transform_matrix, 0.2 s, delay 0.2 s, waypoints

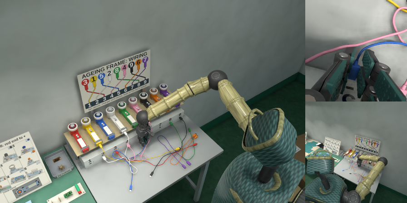R 783 -88 49, 0 0 -100, 20 98 0, 15. Camera -10 711 1464, 49 -54 -68, -73 -69 2
matrix: -0.979 0.204 0.000 0.783 0.204 0.979 0.000 -0.088 0.000 0.000 -1.000 0.049; gripper: 0.015

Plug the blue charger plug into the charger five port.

matrix: -0.979 0.202 0.005 0.792 0.202 0.979 -0.004 -0.086 -0.006 -0.002 -1.000 0.049; gripper: 0.000
